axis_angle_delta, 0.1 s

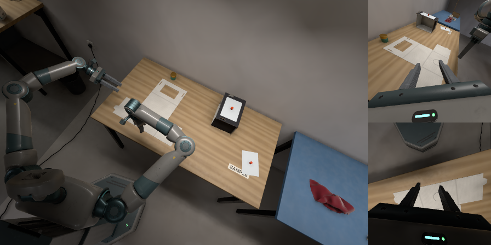R 540 -130 148, 0 1 -100, 56 83 0, 62. L 743 95 211, 3 -86 -50, -89 -24 37, 62. Base. Camera 146 -432 1214, 44 3 -90, 29 -95 11

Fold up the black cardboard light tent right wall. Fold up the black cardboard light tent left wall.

right position: 0.5 -4.0 -1.3; rotation: 0.00 0.01 -1.00 10.7
left position: -0.9 0.7 -2.3; rotation: 0.82 -0.26 -0.51 11.9
base: 0.0 0.0 0.0
